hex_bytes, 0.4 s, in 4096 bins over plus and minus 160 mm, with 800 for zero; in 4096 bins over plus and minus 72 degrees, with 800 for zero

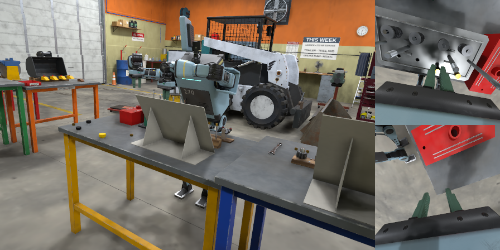R -371 263 1933, -1 100 0, -66 0 -75, 40. L -124 301 1640, 1 100 0, -83 0 55, 12. Base. Camera 1269, 2 27 96, 100 -6 0

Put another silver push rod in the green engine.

800800800800800800A2E8007FF80E800800800FEE800800800
